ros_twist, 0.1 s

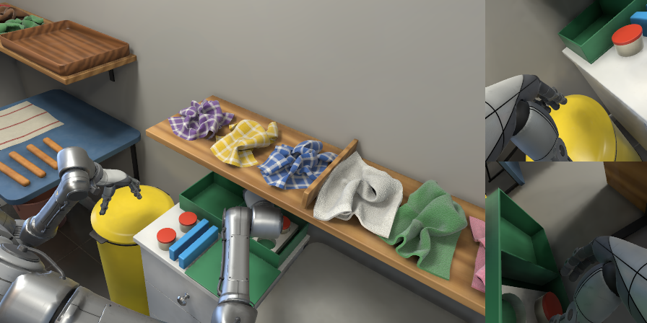R 731 -254 839, 49 16 -86, 42 82 40, 60, tips 12 12 134, 26 88 135, 7 88 135, -11 43 71. L 478 90 788, 0 0 -100, -100 0 0, 104, tips 9 10 133, 25 -112 135, 6 -113 135, -11 -113 131. Base. Camera 57 -743 1637, 62 51 -60, 68 -73 7

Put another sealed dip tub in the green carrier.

right_twist: {linear: {x: -0.174, y: 0.019, z: 0.007}, angular: {x: 0.00, y: 0.00, z: 0.00}}
right_gripper: {position: 0.060}
right_thumb: {thumb_x: 0.000, thumb_y: 0.000, thumb_z: 0.000}
right_index: {index_x: 0.000, index_y: 0.000, index_z: 0.000}
right_middle: {middle_x: 0.000, middle_y: 0.000, middle_z: 0.000}
right_ring: {ring_x: 0.000, ring_y: 0.000, ring_z: 0.000}
left_twist: {linear: {x: 0.000, y: 0.000, z: 0.000}, angular: {x: 0.00, y: 0.00, z: 0.00}}
left_gripper: {position: 0.104}
left_thumb: {thumb_x: 0.000, thumb_y: 0.000, thumb_z: 0.000}
left_index: {index_x: 0.000, index_y: 0.000, index_z: 0.000}
left_middle: {middle_x: 0.000, middle_y: 0.000, middle_z: 0.000}
left_ring: {ring_x: 0.000, ring_y: 0.000, ring_z: 0.000}
cmd_vel: {linear: {x: 0.000, y: 0.000}, angular: {z: 0.00}}
